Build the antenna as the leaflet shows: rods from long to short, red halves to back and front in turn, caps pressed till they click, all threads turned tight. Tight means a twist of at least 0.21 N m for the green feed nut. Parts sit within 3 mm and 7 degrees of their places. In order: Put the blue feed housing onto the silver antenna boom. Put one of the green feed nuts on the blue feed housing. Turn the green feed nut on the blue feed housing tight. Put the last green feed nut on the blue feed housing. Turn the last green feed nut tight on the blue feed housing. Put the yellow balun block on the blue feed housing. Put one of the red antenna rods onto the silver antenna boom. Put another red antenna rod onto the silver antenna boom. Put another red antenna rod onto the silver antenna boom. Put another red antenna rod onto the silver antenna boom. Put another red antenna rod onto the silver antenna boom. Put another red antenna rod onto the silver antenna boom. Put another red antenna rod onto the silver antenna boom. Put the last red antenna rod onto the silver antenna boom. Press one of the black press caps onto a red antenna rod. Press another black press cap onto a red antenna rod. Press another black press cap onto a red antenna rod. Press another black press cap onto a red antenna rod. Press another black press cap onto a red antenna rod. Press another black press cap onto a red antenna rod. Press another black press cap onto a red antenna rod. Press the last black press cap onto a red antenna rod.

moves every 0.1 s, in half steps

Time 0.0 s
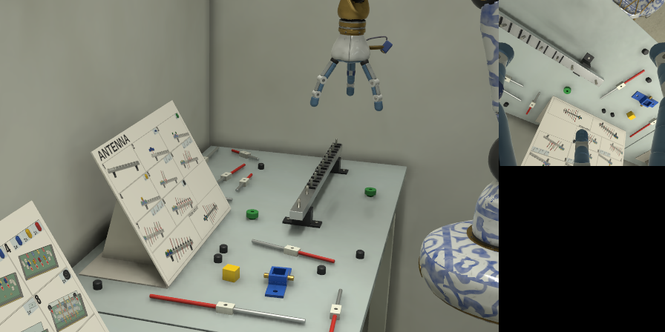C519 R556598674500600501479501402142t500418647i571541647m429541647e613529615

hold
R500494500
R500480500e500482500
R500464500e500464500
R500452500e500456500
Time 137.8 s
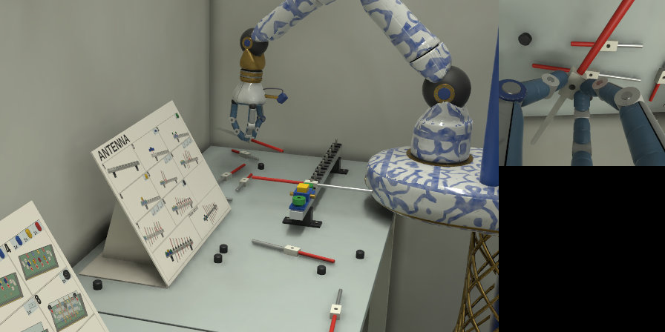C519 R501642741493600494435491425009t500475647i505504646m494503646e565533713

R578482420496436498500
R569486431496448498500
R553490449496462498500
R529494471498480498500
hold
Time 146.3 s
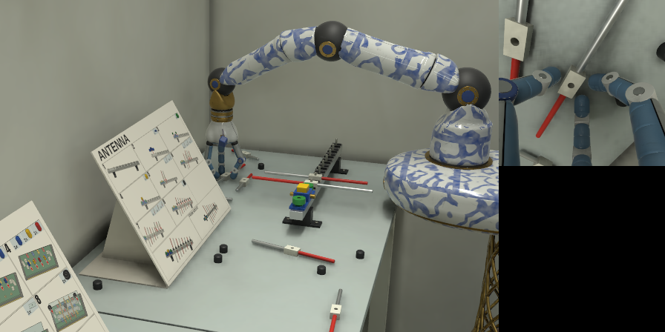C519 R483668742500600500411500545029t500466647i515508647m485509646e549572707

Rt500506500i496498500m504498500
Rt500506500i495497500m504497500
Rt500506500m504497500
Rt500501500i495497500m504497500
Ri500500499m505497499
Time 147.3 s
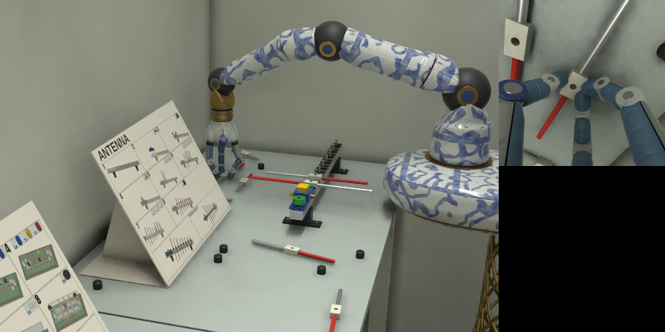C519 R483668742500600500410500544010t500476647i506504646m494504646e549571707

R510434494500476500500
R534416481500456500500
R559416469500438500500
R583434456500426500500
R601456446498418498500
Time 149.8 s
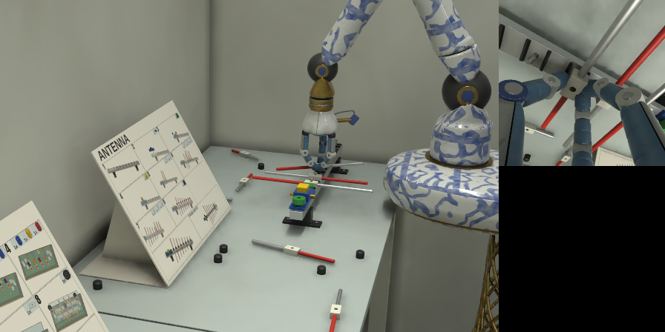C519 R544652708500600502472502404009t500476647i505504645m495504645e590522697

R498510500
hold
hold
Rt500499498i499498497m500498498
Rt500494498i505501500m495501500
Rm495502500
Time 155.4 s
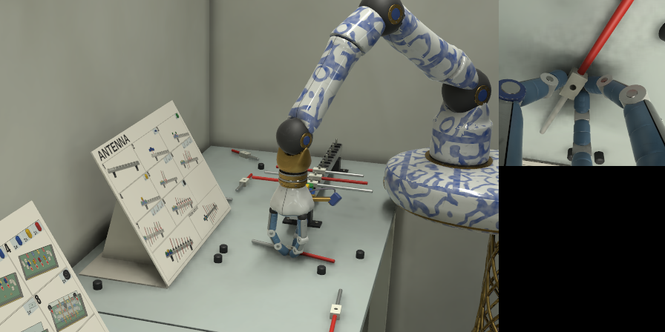C519 R521668621500600500450500413016t500474647i509506647m491506647e568548655

Rt500499500i495497500m500500499
Rt500499499i495497499
Rt500506498i496497497m505496497
Rt500513496i489493492m513492493
Rt500519493i483489487m520488488
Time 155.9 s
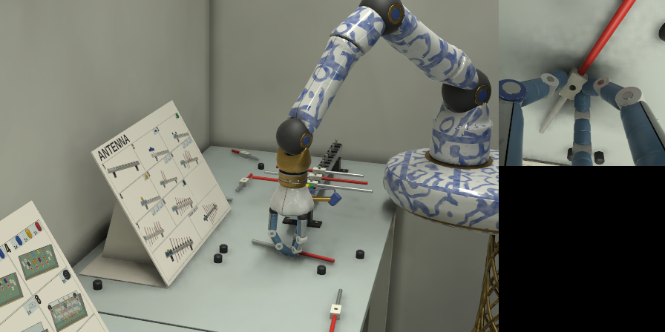C519 R521668621500600500450500413011t500475647i506505646m494504646e568548655

R500492500t500519492i481488485m520488486
R500464500i482488486
R502432502
R504406514500496500500
R509394530500494500500
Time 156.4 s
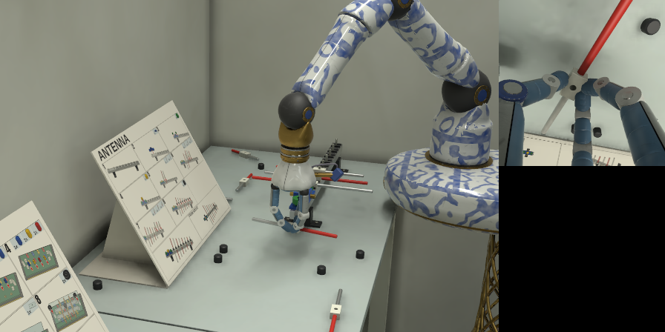C519 R522652623499600500452499412009t500476647i506504646m495504646e572540659

R515406558500494500500
R524428586500494498500
R526458607500494498500
R530484617502492498500
R531500621502492498500
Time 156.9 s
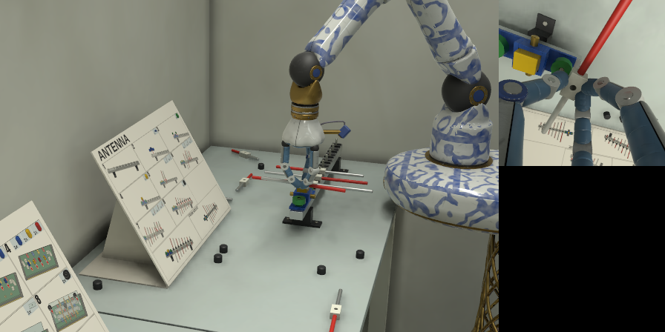C519 R529639648499600500458499409009t500476647i506504646m495504646e585525675

R531504621500492498500
R533504621500492498500
R533504619502492498500
R531504619502492498500
R531504619502494498500
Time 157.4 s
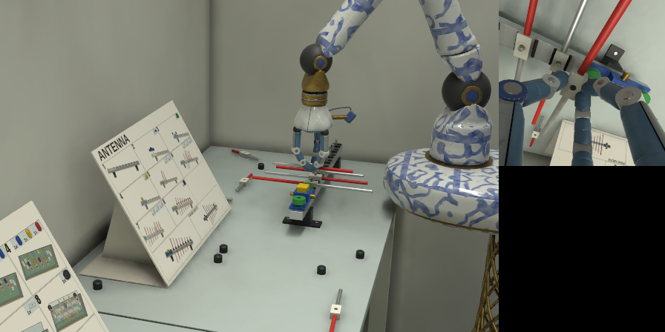C519 R537640678500600499464499407009t500476647i506504646m495504646e593520688

R531506619500494500500
R531506619500494500500
R530504617502494500500
R528502609502494498500
R524502592502494498500
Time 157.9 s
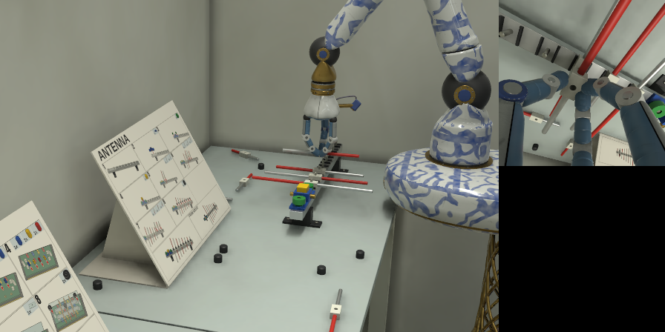C519 R546642712500600499470499405009t500476647i506504646m495504646e598518698

R518504572e502502516
R511502540502498500500e500502504
hold
hold
hold
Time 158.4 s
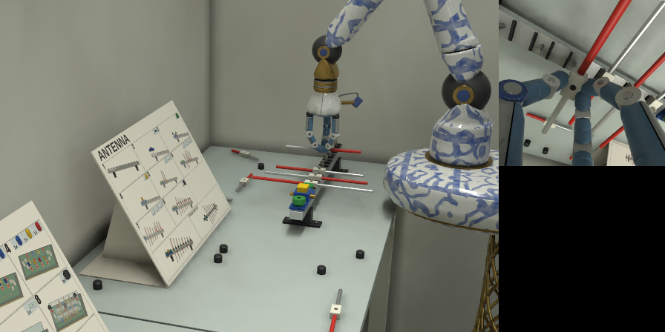C519 R548642720500600500472500404009t500476647i506504646m495504646e599518701

R502510500504502500500
R504520500506504500500
R502524500
R500522502
R500526502
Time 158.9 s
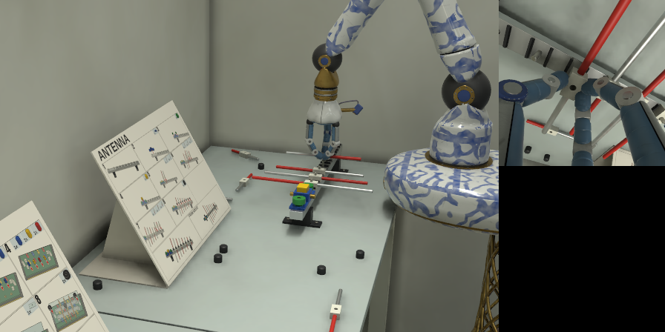C519 R548648720500600502470502405009t500476647i506504646m495504646e595520701

R500530500
R500526500
R500516500
R500508500
hold
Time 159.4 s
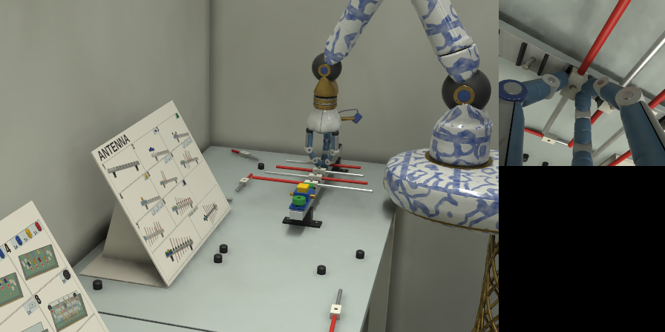C519 R548653720500600502470502405009t500476647i506504646m495504646e591522703

R500500500
hold
Rt500499499i499499498m501498498
Rt500493499i505502500m495501500
Rt500494498
Rt500494498i505502500m495502500
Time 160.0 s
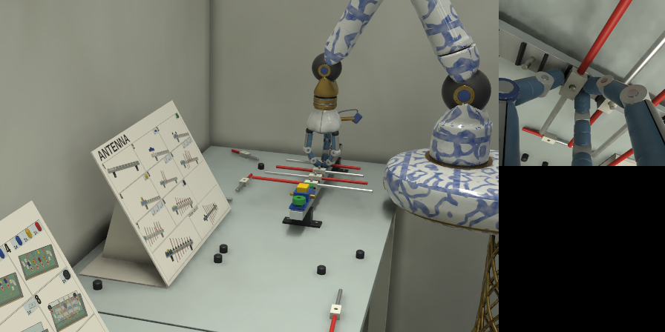C519 R548653720500600503470502405019t500470645i510506646m491505645e591522703

Rt500494500i506503501m495501500
Rt500497501i505503501m494502500
Rt500499502i504502501m495503501
Ri504502501
Ri501501500m499501501
hold
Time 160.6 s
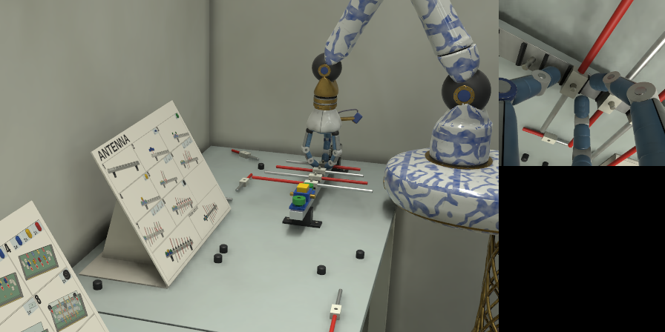C519 R548653720500600503470502405030t500466647i516509647m485509646e591522703

Ri499500500
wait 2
R500462496500504500500
R500426486500508502500
R499416454500516502500
R494426420500524500500
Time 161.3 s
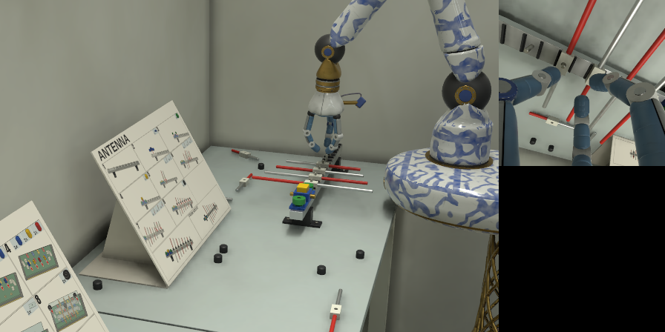C519 R548639713499600503461502408030t500466647i515509647m485508646e601517698

R492456392500528498500
R491488374498530498500
R491506368498532500500
R491514368498534500500
R493516368498536500500
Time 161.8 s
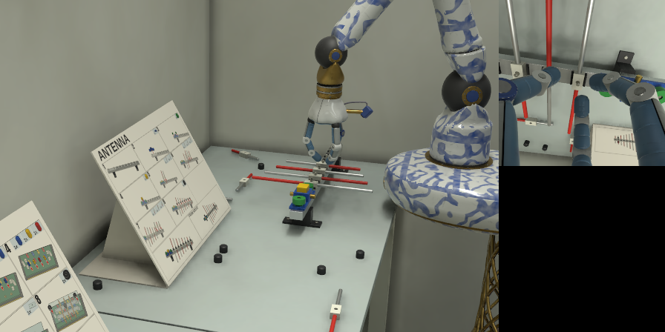C519 R545637679500600503436502423030t500466647i515509647m485509646e603516688

R491516370498536502500
R491516368498536502500
R491516368498536500500
R491516368498538500500
R491516368498538502500
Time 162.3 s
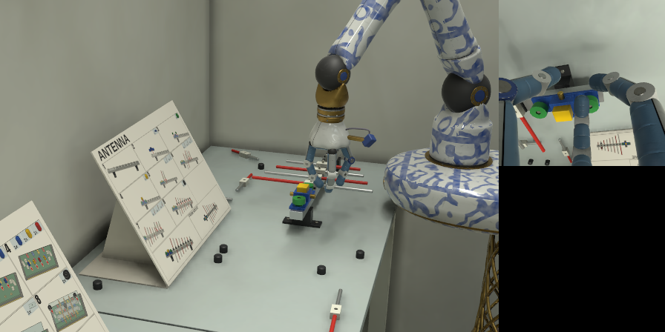C519 R542641644500600503414502450030t500466647i515509647m485509646e593521675

R491516366498536502500
R493516366496536502500
R493516366496538502500
R491516368498536502500
R491516368498536502500e488552414
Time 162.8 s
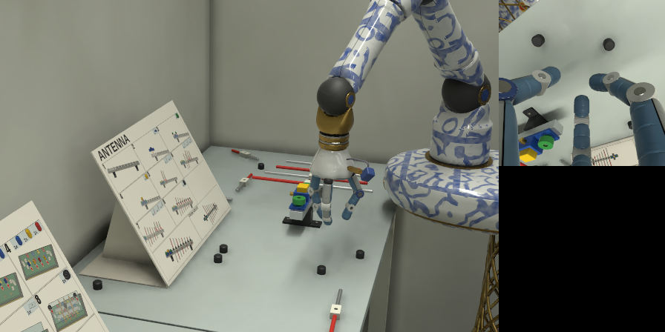C519 R540645608501600502402501481030t500466647i515509647m485509646e586532655

R491516368498534502500
R493516366498532502500
R491518366498532502500
R491516368496530502500
R493516374496528502500
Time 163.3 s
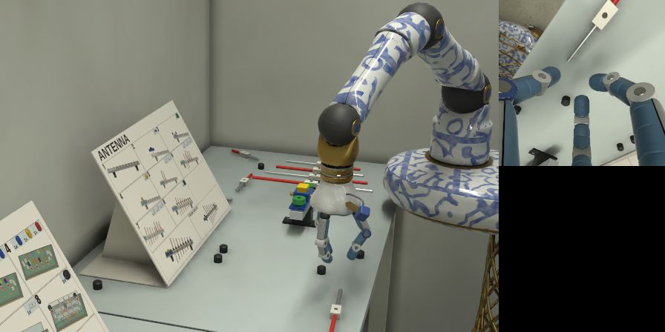C519 R537649573501600501401501511030t500466647i515509647m485509646e583551633

R494514394498522502500
R496512416498516502500
R499508454498510502500
R500504484
hold
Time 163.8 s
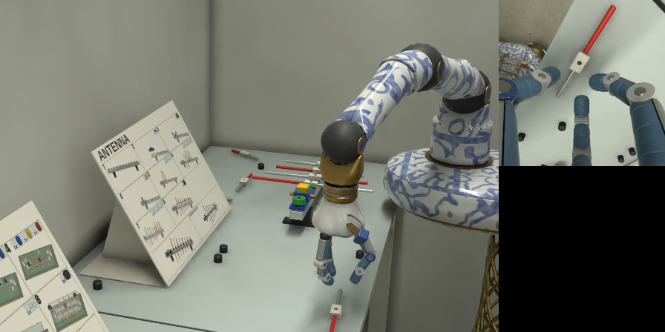C519 R536651559500600501402500522030t500466647i515509647m485509646e583570622

hold
R492534500498502500500
R488568502
R490574502
R496558500
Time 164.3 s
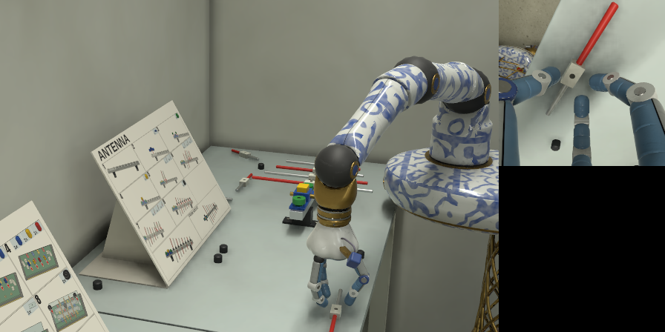C519 R534664559501600500403501523030t500466647i515509647m485509646e581576621

R500538500
R500520500
R500508500
hold
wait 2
Rt500505500i496497500m504498500
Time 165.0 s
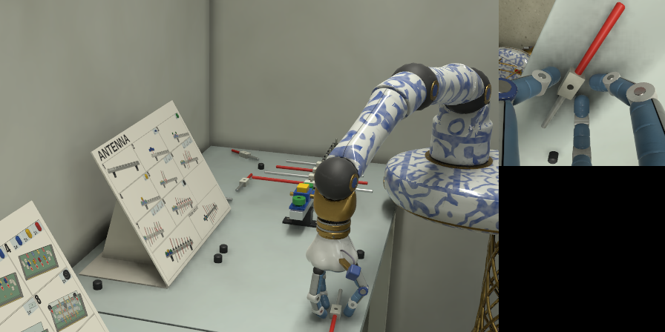C519 R534668559500600500403500523030t500466647i515509647m485509646e580579621

hold
Rt500505500i496497500m504498500
Rt500505500i495497500m504498500
Rt500505500i495497500m504498500
Rt500505500i495497500m504497500
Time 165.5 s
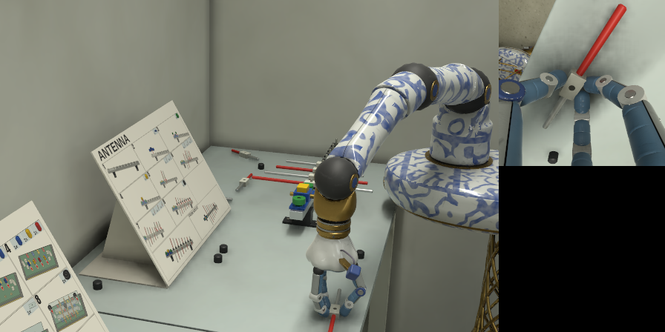C519 R534668559500600500403500523016t500474647i509505647m491506647e580579621

Rt500500499i495497500m505497500
Rt500504499i495497497m504498498
Rt500511496i489493492m510494493
Rt500518493i483489486m517490487
R502494502t500518492i482488486m518489486
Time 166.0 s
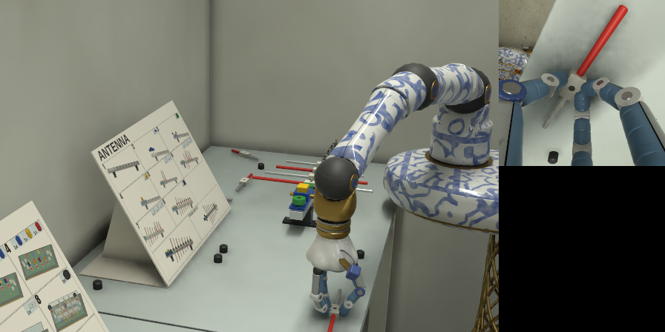C519 R534668559500600500403500523010t500475647i505504646m494504646e580579621

R502464506i481488486m518489487
R502430514
R503414544500502500500
R506420576
R508442606
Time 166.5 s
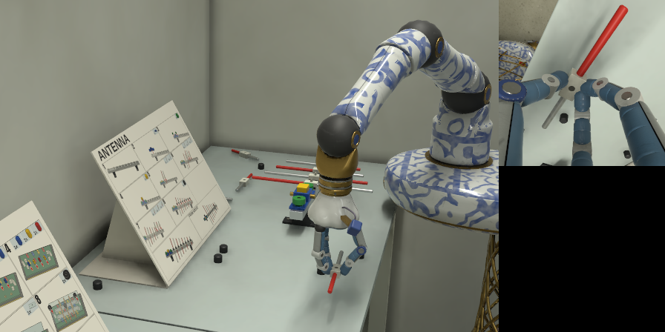C519 R536650570499600499403500523009t500475646i505504646m494504645e583559628

R511468622
R513484628
R513492630
R513494630
R513494630
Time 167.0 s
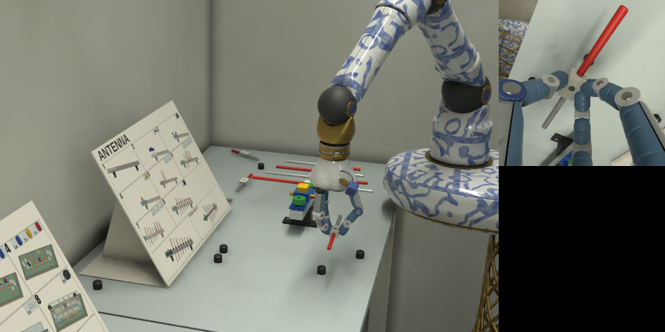C519 R539647605499600499403499523009t500475646i505504646m494504645e587536647

R513494630
R513496630
R513496630
R513496630
R513494628
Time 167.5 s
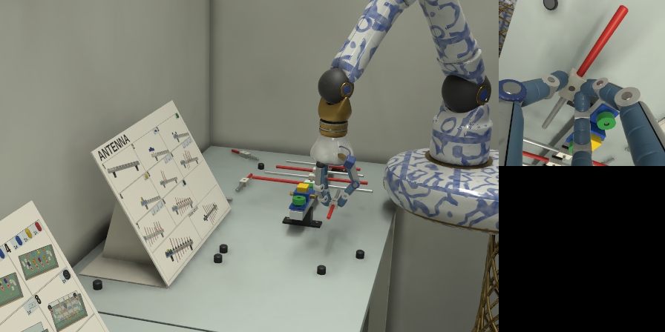C519 R543646639499600499403499523009t500475646i505504646m494504645e592524665

R513494630
R513496628
R511496628500500498500
R511494628500502498500
R511494628502508498500
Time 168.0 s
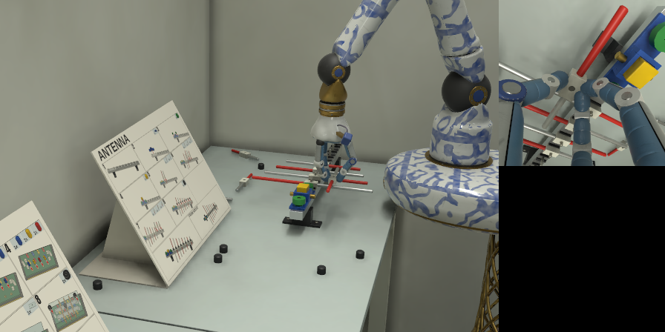C519 R546644674499600499403500524009t500475646i505504646m494504645e597518681

R513496626502538500500
R513496624502572500500t500517493
R511496620502590498500
R508496612502596498500
R508496608502598498500
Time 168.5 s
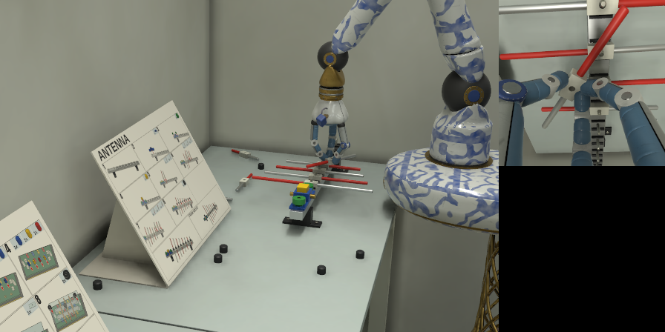C519 R550643706500600499443501582009t500476646i505504646m494504645e599517689

R508496606502598500500
R510496608502598500500
R510496606502592498500
R508496594502576498500
R506496576502556500500
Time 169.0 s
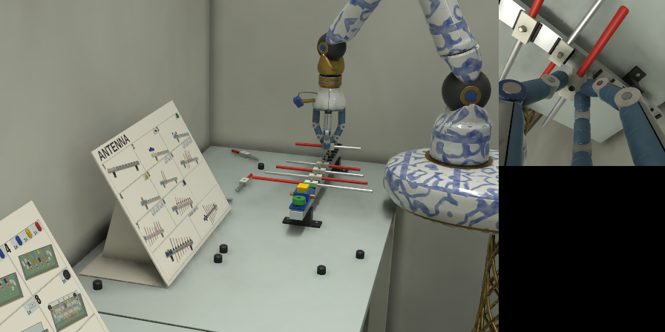C519 R553642733500600499520501598009t500475646i505504646m494504645e594519696

R503498542502530500500
R502500514502510500500
hold
hold
R500510502500498500500
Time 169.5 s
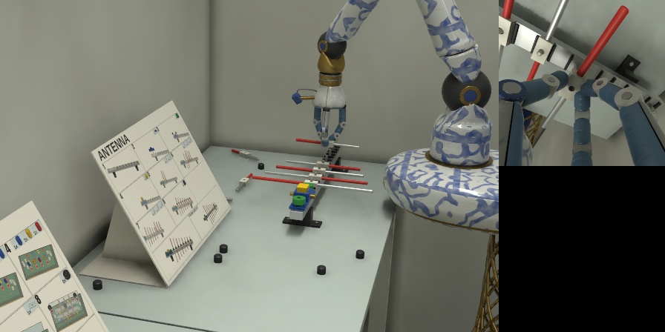C519 R553642737500600500529500596009t500475646i505504646m494504645e593520697

R498522504498496500500
R498526504
R500522502
R502524498
R502530500
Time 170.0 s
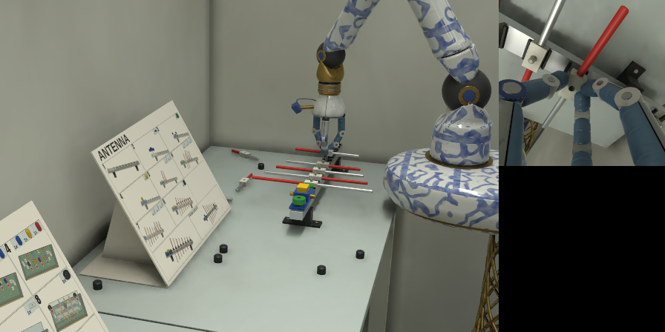C519 R553649737500600499527501596009t500475646i505504646m494504645e588523699

R500526502
R500518500
R500508500
hold
hold
Rt500498499i499498498m500499499
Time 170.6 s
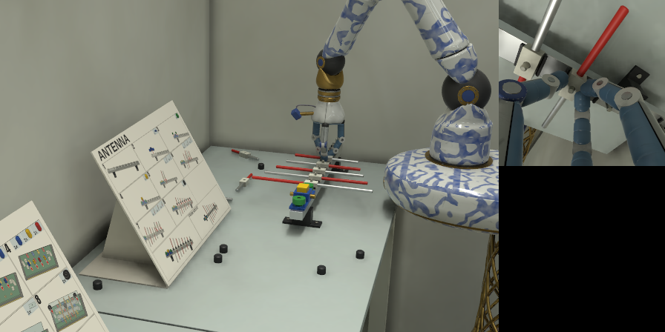C519 R553653737500600499527501596009t500475646i505504646m494504645e585525701

Rt500493499i505502500m495502500
Rt500494498
Rt500494498i505502500m495503501
Rt500494501i506503501m494504502
Rt500497501i506503501m495503501
